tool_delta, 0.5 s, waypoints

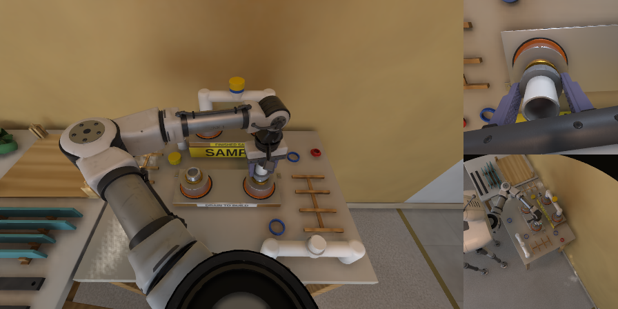R 95 508 379, 0 100 1, -99 0 -17, 57. Base. Camera 1420, 0 75 66, 100 0 0

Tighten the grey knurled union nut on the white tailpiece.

R500499500500500642494 B500500500
